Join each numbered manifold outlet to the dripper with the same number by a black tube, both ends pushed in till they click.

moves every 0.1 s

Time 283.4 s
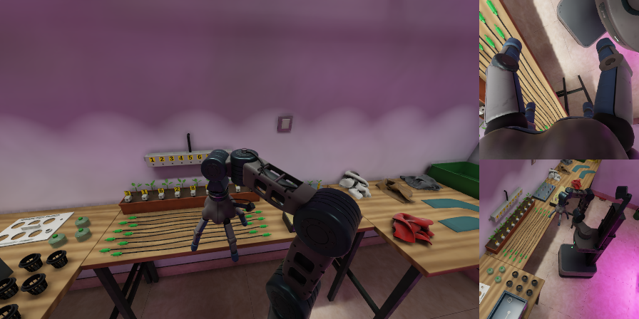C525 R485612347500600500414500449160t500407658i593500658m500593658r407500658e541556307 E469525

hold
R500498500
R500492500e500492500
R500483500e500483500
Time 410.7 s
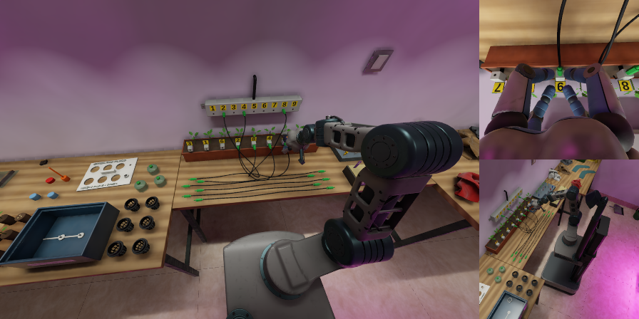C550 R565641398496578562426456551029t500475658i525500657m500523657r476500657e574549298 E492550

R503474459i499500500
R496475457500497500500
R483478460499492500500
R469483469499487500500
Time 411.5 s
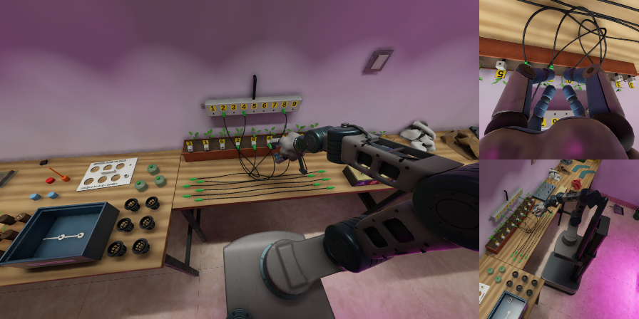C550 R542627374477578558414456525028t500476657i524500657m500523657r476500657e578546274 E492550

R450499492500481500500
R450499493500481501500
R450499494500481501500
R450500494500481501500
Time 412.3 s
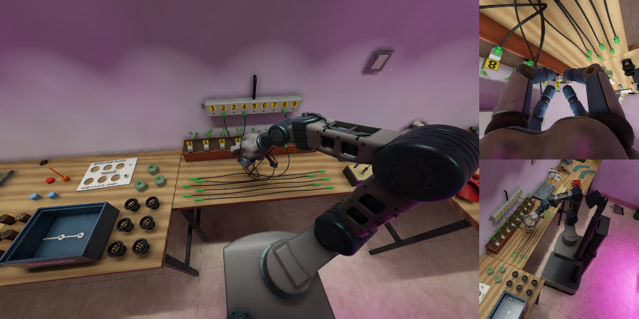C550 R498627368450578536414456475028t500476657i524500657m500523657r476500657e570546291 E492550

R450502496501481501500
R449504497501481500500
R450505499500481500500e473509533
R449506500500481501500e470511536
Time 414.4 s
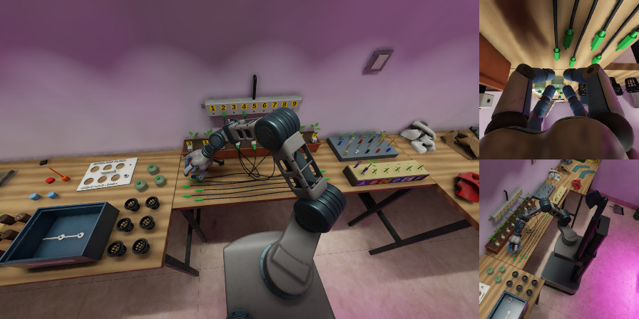C550 R439660367437578492455456423028t500476657i524500657m500523657r476500657e526569338 E492550

hold
R500511502500501500500
R500522505500503499500e495514505
R500526505500503499500e494514505
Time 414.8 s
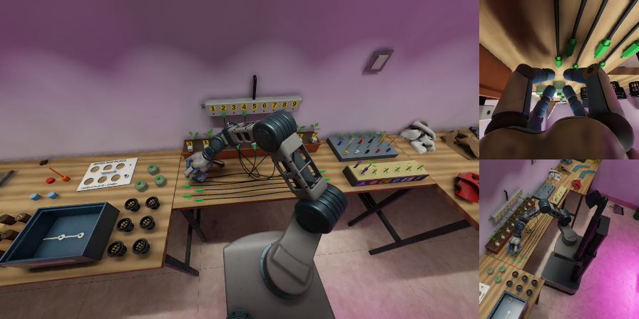C550 R439666369438578494452456424028t500476657i524500657m500523657r476500657e525572339 E492550

R500521504500502500500e494510506
R500516502e496509505
R500510501
R501506499
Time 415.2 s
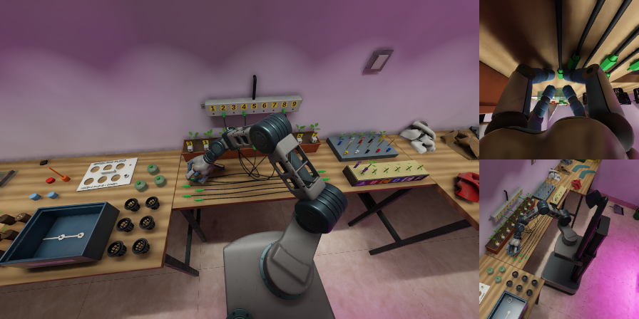C550 R439672369438578494452456424028t500476657i522500656m500523657r476500657e523576341 E492550

hold
hold
Ri504500502
hold
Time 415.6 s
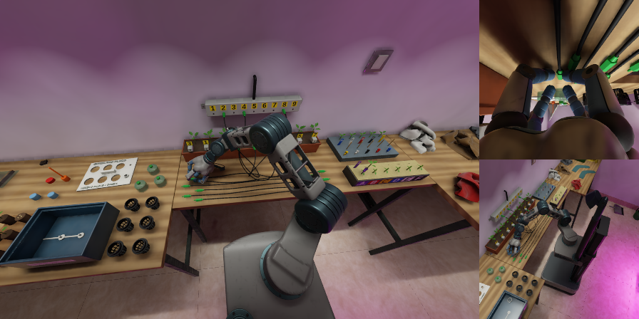C550 R439672369438578494452456424028t500476657i521500656m500523657r476500657e523576341 E492550

Ri505500502
Ri505500502
Ri505500502
Ri506500502
Rt500502500i502500502m500498500r502500500
Rt500505500i497500501m500495500r505500500
hold
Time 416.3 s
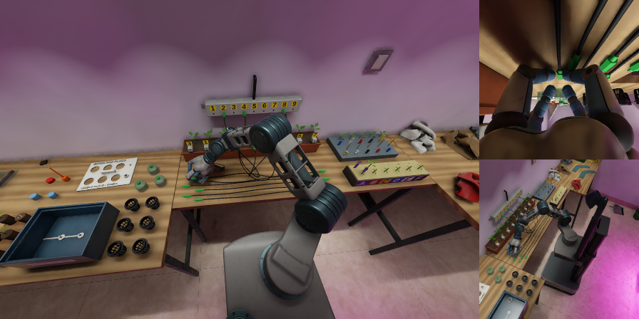C550 R439672369438578494452456425025t500478657i521500657m500522657r478500657e523576341 E492550

Rt500505500i495500500m500495500r505500500
Rt500505500i495500500m500495500r505500500
Rt500505500i495500500m500495500r505500500
Rt500505500i495500500m500495500r505500500
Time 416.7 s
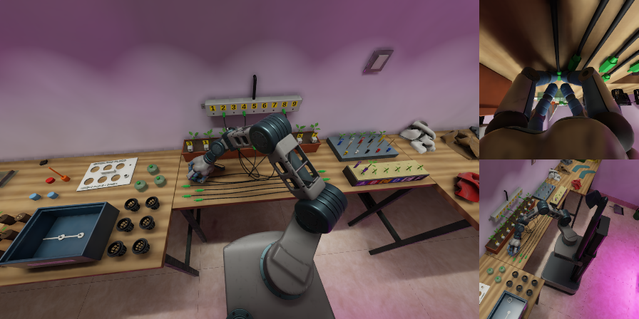C550 R439672369438578494452456424014t500483658i517500658m500516657r484500658e523576341 E492550

Rt500506499i494500499m500495500r505500500
Rt500507499i493500499m500495500r505500500
Rt500507499i492500499m500495500r505500500
Rt500508499i491500498m500495500r506500500
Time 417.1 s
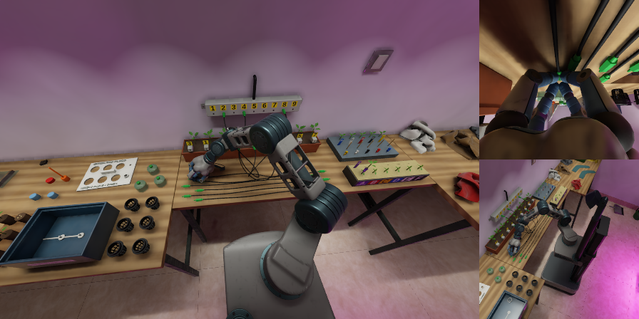C550 R439672369438578494452456424006t500486659i516500660m500511658r488500658e523576341 E492550

Rt500509498i490500497m500494499r506500499
Rt500512494i483500492m500488494r512500494
Rt500521488i469500482m500474484r526500484
Rt500529481i458500470m500464473r537500472
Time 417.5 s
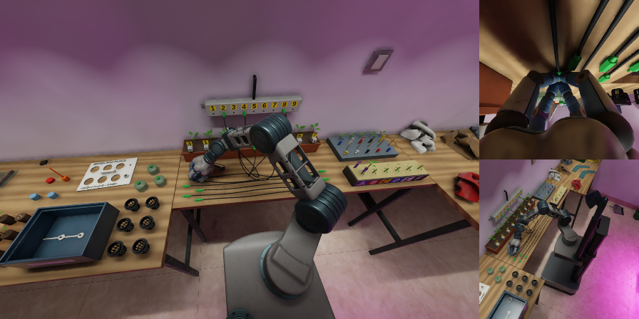C550 R439672369438578494452456424003t500487660i515500660m500509658r490500659e523576341 E492550

Rt500530480i458500469m500464472
R499501500r536500472
hold
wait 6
R500489500
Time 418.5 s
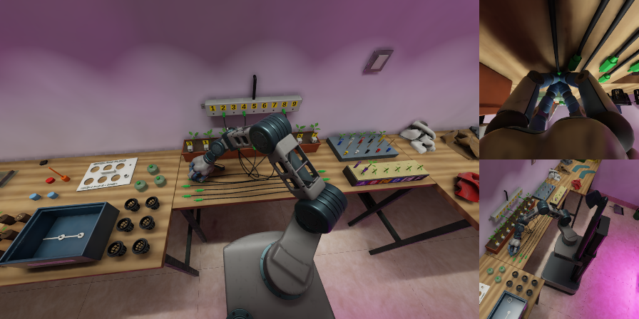C550 R439672369438578494452456424001t500487660i514500660m500508658r491500658e523576341 E492550

R500476500
R502462500500501500500t500525485i465500477m500472480r529500479
R506455499500502500500t500519490i473500485m500480488r521500487
R518455498500506500500i474500485m500481488
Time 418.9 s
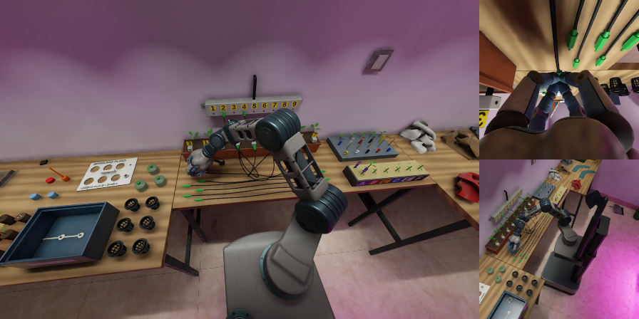C550 R440658369438578495451456425002t500487660i514500660m500508658r491500658e527568337 E492550

R530458498500510500500t500521488i471500482m500477485r524500484
R540463497500513500500t500520489i472500484m500478487r523500486
R544468497500515500500t500521488i471500482m500477485r524500484
R546471497499516499500t500523486i467500479m500474482r528500481
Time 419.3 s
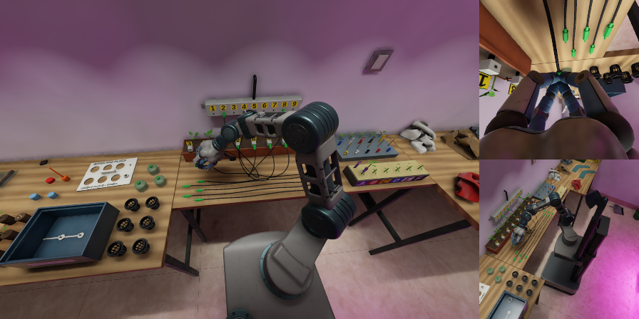C550 R456642368437578507438456435002t500487660i514500660m500508658r491500658e543556323 E492550

R547472498499516499500t500526484i464500476m500470479r531500478
R548474499500516499500t500528483i461500473m500468476r533500476
R549475501500516499500t500530480i459500469m500465472r536500472
R550477504499517499500m500465473
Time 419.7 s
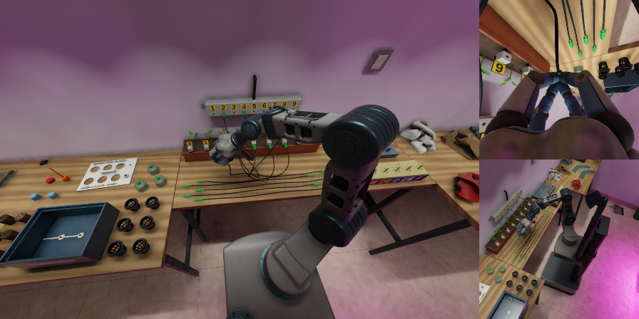C550 R477630368441578522424456453001t500487660i514500660m500508658r491500658e559549307 E492550

R550479507499517499500
R550482509499517499500
R551483511500518499500
R551485513500518499500
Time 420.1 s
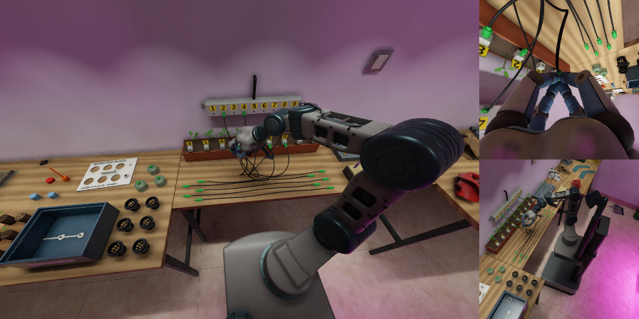C550 R499622372449579536414456474001t500487660i514500660m500508658r491500658e569547293 E492550

R551486513499518499500
R550486515499518500500
R550487515500518500500t500528483i462500473m500468477r533500476
R550488516500518499500t500523487i468500480m500475483r526500482
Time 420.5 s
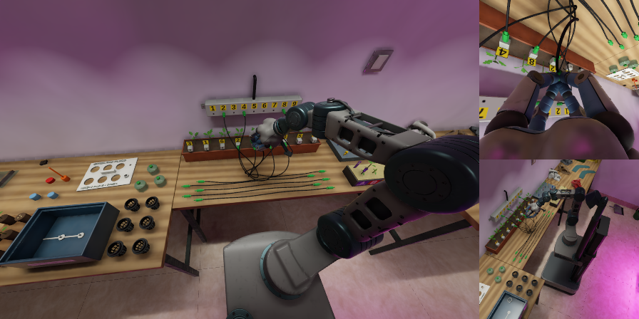C550 R521616378460579547410456498001t500487660i514500660m500508658r491500658e574546284 E492550

R551488517500518499500t500517491i476500487m500483490r519500489
R550489519500518499500t500519490i474500485m500481488r521500487
R550489520500518499500t500517491i476500487m500482490r519500489
R548490521499518500500m500482489
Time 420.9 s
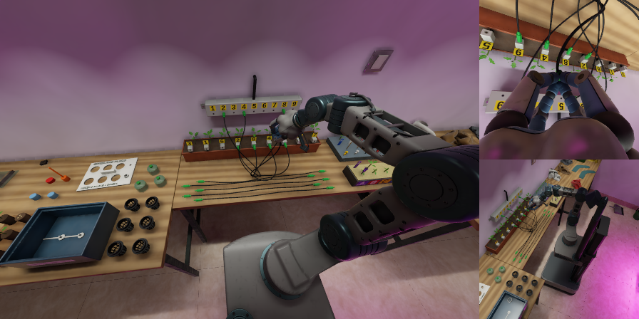C550 R543611386475579556413457522002t500487660i514500660m500508658r490500659e575546281 E492550

R548490522499518500500
R549491523500518499500e503501511
R547491525500517499500t500519490i474500485m500480488r521500487
R536494532500514500500t500521488i471500482m500477485r525500484
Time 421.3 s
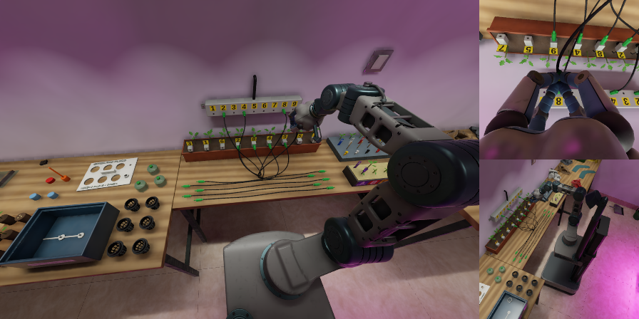C550 R564607396490580559421457545002t500487660i514500660m500508658r490500659e576547287 E492550

R522497542500510499500t500523487i469500480m500475483r527500482
R508500544t500525485i466500477m500472480r530500479
R499501538t500527483i463500474m500469477r533500476
R497502530t500529481i460500471m500466474r535500473
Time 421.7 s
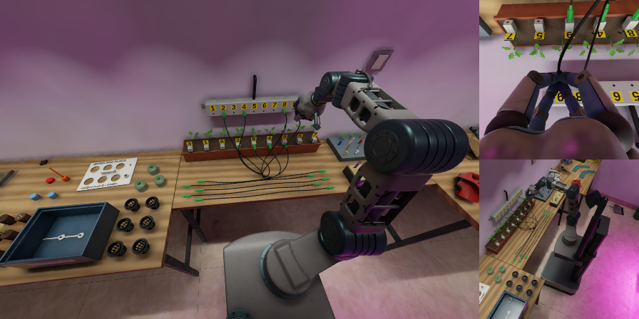C550 R570607413496580559425458552002t500487660i514500660m500508658r491500658e574549303 E492550

R497502521t500530481i459500470m500465473r536500472
R498501511501501500500t500528482i462500473m500468476r533500475
Rt500522487i469500481m500476484r526500483
R500499500501500500500t500518490i475500485m500481488r521500487
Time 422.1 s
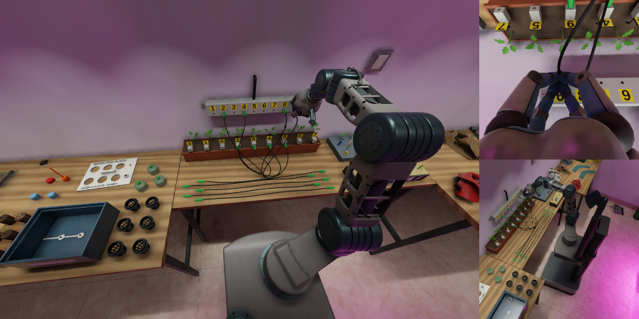C550 R569607419496580560426457552001t500487660i514500660m500508658r491500658e573550308 E492550

Rt500521488i471500482m500477485r524500484
Rt500523486i468500479m500474482r528500481
Rt500526484i464500476m500471479r531500478
Rt500528482i462500473m500468476r534500475
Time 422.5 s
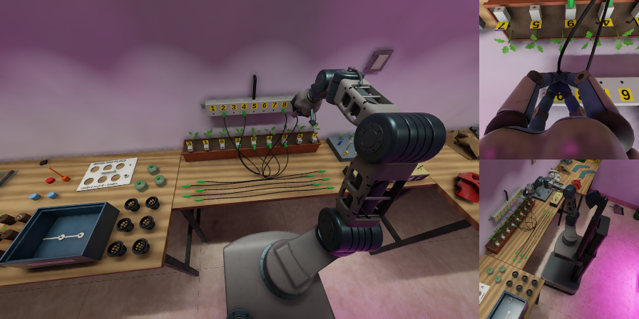C550 R569607419496580560426457551002t500487660i514500660m500508658r491500658e574550308 E492550

Rt500530481i459500470m500465473r536500472
hold
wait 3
R499499503
R499498505
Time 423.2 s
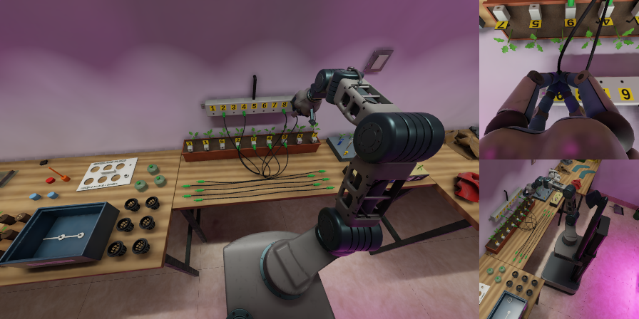C550 R569607420496580560426457551001t500487660i514500660m500507658r491500658e573550308 E492550

R499499506499499500500
R499500505
R499500505500500500500
R499500505
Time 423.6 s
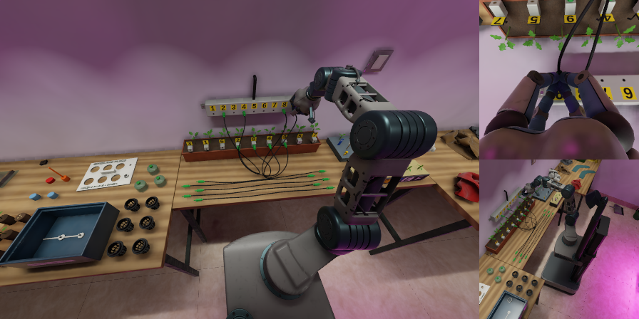C550 R569607422495580560425457551001t500487660i514500660m500507658r491500658e573551311 E492550

R500500506
R500499506
R499499507
R499500509
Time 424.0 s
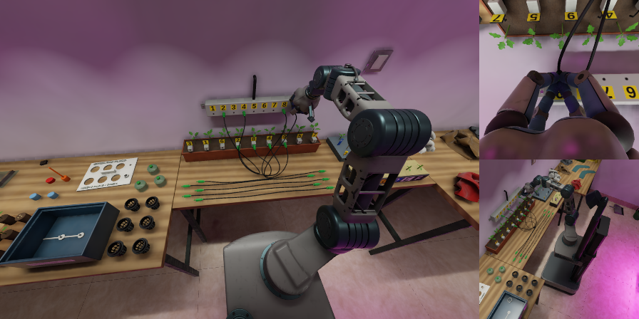C550 R569607424496580559426458552001t500487660i514500660m500507658r491500658e573551313 E492550

R499500509
R500500500
R499501499501500500500
hold
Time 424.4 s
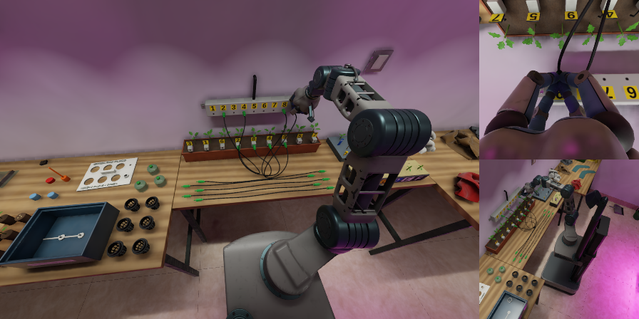C550 R569607424496580560426458552001t500487660i514500660m500507658r491500658e573551313 E492550

hold
R500500501
hold
hold
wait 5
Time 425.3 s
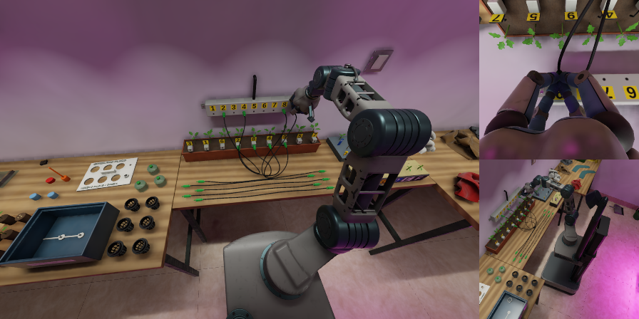C550 R569607424496580559426458552001t500487660i514500660m500507658r491500658e573551313 E492550

R500500502501500500500t500536474i451500458m500458462r544500461
R499500503502500500500t500544462i443500438m500450443r552500442
R499500505503500500500t500545461i443500437m500449442r553500440
R499499507504500500500i443500436
